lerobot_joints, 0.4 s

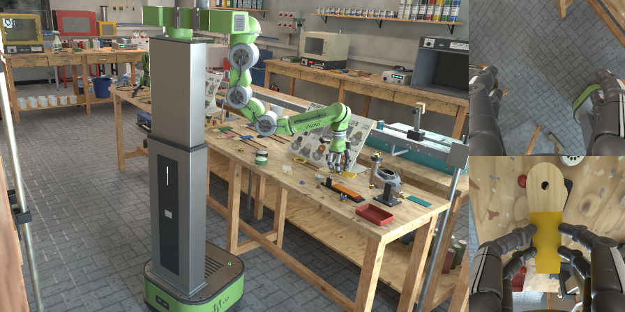R joints 65 -4 41 74 133 130 69, 272 -602 920, 5 -12 -99, 100 -1 5, 27, tips 18 -20 146, 18 23 146, -18 23 146, -18 -23 146. L joints 72 -24 72 75 48 -132 97, 212 611 1027, 10 30 -95, 52 -83 -20, 126, tips 18 74 147, 18 -74 147, -18 -74 147, -18 74 147. Torso joints 787. Base. Camera -1249 -1201 1574, 74 57 -37, 63 -78 5
{"right_j1.pos": 64.6, "right_j2.pos": -4.0, "right_j3.pos": 41.0, "right_j4.pos": 74.1, "right_j5.pos": 132.5, "right_j6.pos": 130.5, "right_j7.pos": 68.8, "right_grip.pos": 21, "right_thumb_x.pos": 18.4, "right_thumb_y.pos": -20.0, "right_thumb_z.pos": 146.0, "right_index_x.pos": 18.4, "right_index_y.pos": 23.0, "right_index_z.pos": 145.9, "right_middle_x.pos": -18.4, "right_middle_y.pos": 23.0, "right_middle_z.pos": 145.9, "right_ring_x.pos": -18.4, "right_ring_y.pos": -22.8, "right_ring_z.pos": 146.4, "left_j1.pos": 72.4, "left_j2.pos": -24.4, "left_j3.pos": 72.0, "left_j4.pos": 74.9, "left_j5.pos": 48.3, "left_j6.pos": -131.7, "left_j7.pos": 96.6, "left_grip.pos": 100, "left_thumb_x.pos": 18.4, "left_thumb_y.pos": 74.0, "left_thumb_z.pos": 146.6, "left_index_x.pos": 18.4, "left_index_y.pos": -74.1, "left_index_z.pos": 146.5, "left_middle_x.pos": -18.4, "left_middle_y.pos": -74.1, "left_middle_z.pos": 146.5, "left_ring_x.pos": -18.4, "left_ring_y.pos": 74.1, "left_ring_z.pos": 146.5, "t1.pos": 786.7, "forward.pos": 0.0, "left.pos": 0.0, "turn_left.pos": 0.0}

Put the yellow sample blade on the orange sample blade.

{"right_j1.pos": 65.9, "right_j2.pos": 7.9, "right_j3.pos": 34.7, "right_j4.pos": 63.1, "right_j5.pos": 131.2, "right_j6.pos": 133.0, "right_j7.pos": 81.5, "right_grip.pos": 10, "right_thumb_x.pos": 18.4, "right_thumb_y.pos": -11.5, "right_thumb_z.pos": 142.8, "right_index_x.pos": 18.4, "right_index_y.pos": 7.6, "right_index_z.pos": 141.0, "right_middle_x.pos": -18.4, "right_middle_y.pos": 7.7, "right_middle_z.pos": 140.9, "right_ring_x.pos": -18.4, "right_ring_y.pos": -6.4, "right_ring_z.pos": 141.1, "left_j1.pos": 72.5, "left_j2.pos": -24.3, "left_j3.pos": 71.9, "left_j4.pos": 74.8, "left_j5.pos": 48.2, "left_j6.pos": -131.6, "left_j7.pos": 96.5, "left_grip.pos": 100, "left_thumb_x.pos": 18.4, "left_thumb_y.pos": 74.0, "left_thumb_z.pos": 146.6, "left_index_x.pos": 18.4, "left_index_y.pos": -74.1, "left_index_z.pos": 146.5, "left_middle_x.pos": -18.4, "left_middle_y.pos": -74.1, "left_middle_z.pos": 146.5, "left_ring_x.pos": -18.4, "left_ring_y.pos": 74.1, "left_ring_z.pos": 146.5, "t1.pos": 786.8, "forward.pos": 0.0, "left.pos": 0.0, "turn_left.pos": 0.0}
